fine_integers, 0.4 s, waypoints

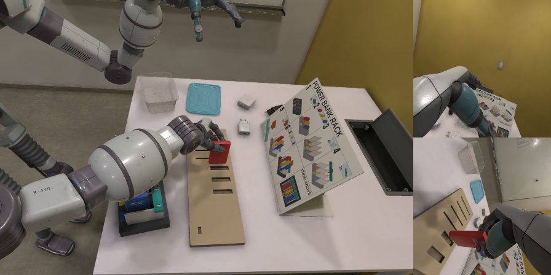R 831 104 165, 65 20 -73, -29 96 0, 11, tips 21 42 153, 33 74 155, 10 74 154. L 753 289 493, 64 -55 -53, -73 -64 -22, 119, tips 21 14 152, 30 -130 154, 6 -130 154. Base. Camera 845 -520 876, -7 67 -74, 97 20 10
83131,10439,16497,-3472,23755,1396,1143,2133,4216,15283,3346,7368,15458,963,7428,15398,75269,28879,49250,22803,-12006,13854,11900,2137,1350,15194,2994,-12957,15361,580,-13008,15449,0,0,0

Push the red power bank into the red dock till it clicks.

70963,3647,24183,-4533,23088,1440,5,2327,6198,14593,3168,6286,15083,878,6540,15016,75168,28799,49309,22813,-12014,13855,11900,2134,1348,15195,2995,-12955,15362,580,-13005,15450,0,5,2
